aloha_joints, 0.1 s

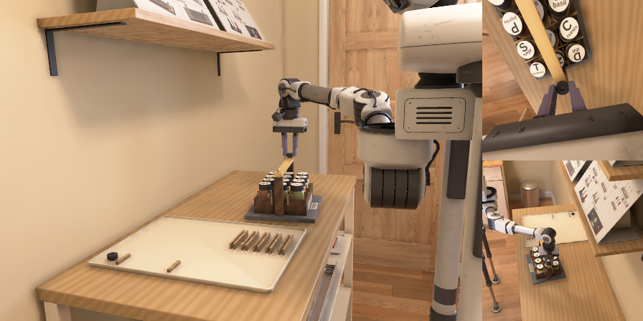R joints 86 108 -94 52 -73 98 61, 577 -564 172, 1 0 -100, 100 -7 1, 24. Torso joints 624. Base. Camera 248 817 422, 34 -92 -19, -94 -34 -4
[1.506, 1.891, -1.643, 0.911, -1.267, 1.704, 1.061, 0.22, 0.624, 0.000, 0.000, 0.000]

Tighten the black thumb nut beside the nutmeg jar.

[1.497, 1.906, -1.682, 0.901, -1.237, 1.703, 1.557, 0.00, 0.624, 0.000, 0.000, 0.000]
